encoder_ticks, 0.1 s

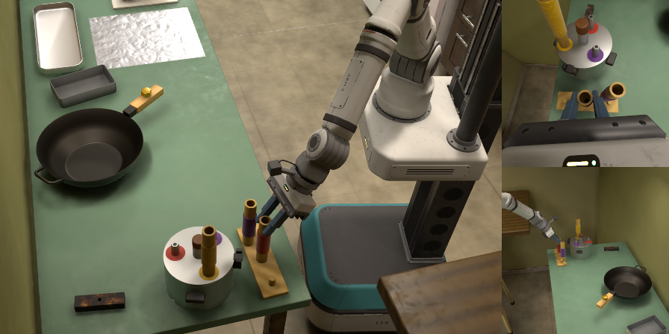R joints -56 31 102 -48 25 -106, 477 491 139, 53 21 -82, 38 -92 1, 26. Torso joints 511. Camera 600 1373 1250, -6 -69 -72, -100 4 5
1411,2399,3206,1499,2337,840,26,511

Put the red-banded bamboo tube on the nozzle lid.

1410,2392,3205,1510,2343,828,0,511
